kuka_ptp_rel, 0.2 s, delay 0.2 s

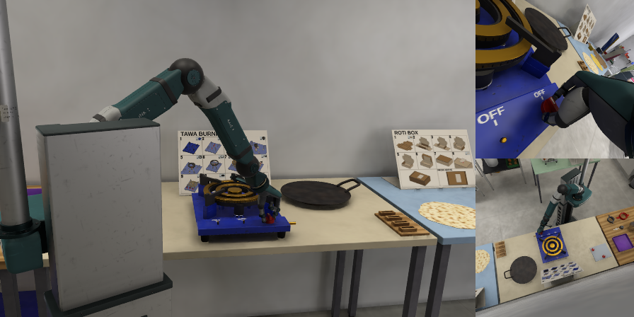R joints 90 49 99 -5 -2, 69 -612 893, -3 0 -100, 3 -100 0, 18, tips 15 22 124, 15 67 126, 7 45 63. Torso joints 708. Base. Camera -970 248 1464, 79 -55 -26, -56 -83 3

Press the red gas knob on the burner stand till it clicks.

GRIP(23.7)
SET_thumb({thumb_x 0.1, thumb_y -6.2, thumb_z 0.5})
SET_index({index_x 0.6, index_y 6.2, index_z 0.5})
SET_middle({middle_x 0.0, middle_y -1.1, middle_z 1.1})
